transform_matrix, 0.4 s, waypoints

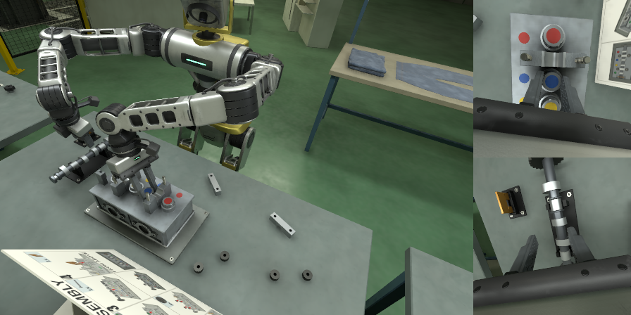R 410 -253 120, -26 -23 -94, 0 97 -24, 49. L 479 75 133, 6 33 -94, 98 -18 0, 28. Base. Camera 788 447 681, -68 -27 -68, -44 89 9
right matrix: -0.966 -0.003 -0.259 0.410 0.060 0.970 -0.234 -0.253 0.252 -0.241 -0.937 0.120; gripper: 0.049
left matrix: 0.171 0.983 0.064 0.479 0.925 -0.182 0.334 0.075 0.340 0.002 -0.940 0.133; gripper: 0.028
base: 0.000 0.000 0.000

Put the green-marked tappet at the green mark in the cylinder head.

right matrix: -0.965 0.023 -0.263 0.410 0.086 0.969 -0.230 -0.254 0.250 -0.244 -0.937 0.120
left matrix: 0.170 0.983 0.066 0.479 0.924 -0.182 0.336 0.075 0.342 0.004 -0.940 0.137; gripper: 0.038
